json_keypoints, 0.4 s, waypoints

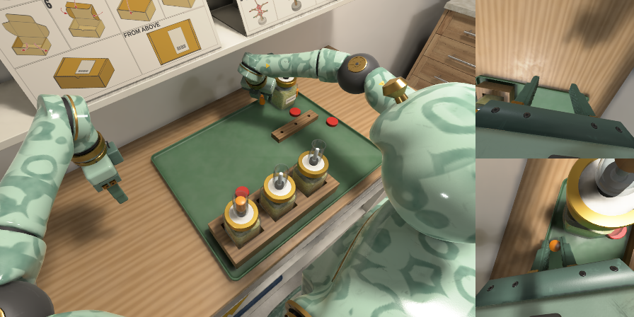R 709 -249 55, 25 -43 -87, -88 -48 -1, 21. L 552 319 179, 0 1 -100, 100 -1 0, 60. Base. Camera 135 260 662, 51 -34 -79, -59 -80 -4
{"right": {"points": [679.3, -197.9, 159.6, 726.9, -239.7, 55.6, 690.8, -259.2, 55.1]}, "left": {"points": [552.1, 317.7, 299.2, 592.1, 318.7, 179.3, 512.2, 319.2, 179.2]}, "base": [0.0, 0.0, 0.000]}

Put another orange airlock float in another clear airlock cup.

{"right": {"points": [562.0, -157.8, 182.8, 591.3, -212.6, 78.3, 552.6, -218.6, 78.0]}, "left": {"points": [551.3, 317.8, 299.6, 591.3, 318.9, 179.7, 511.5, 319.4, 179.6]}}
